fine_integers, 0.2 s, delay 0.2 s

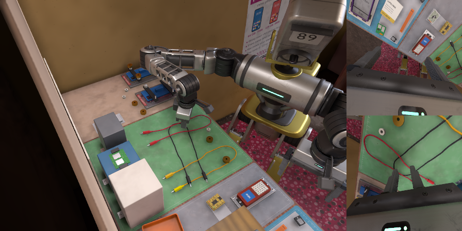R 293 -237 87, -12 -11 -99, 91 38 -15, 29. L 381 199 217, 0 0 -100, 0 -100 0, 110. Base. Camera 840 138 794, -55 -43 -71, -62 79 -1
29256,-23714,8695,-17023,-25783,2444,2946,38071,19949,21737,-31410,2,1,11000,0,0,0

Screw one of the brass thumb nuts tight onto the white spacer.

29625,-13529,8628,-11771,-28768,1090,2946,38051,19947,21734,-31414,-2,-7,11000,-1,-3,0
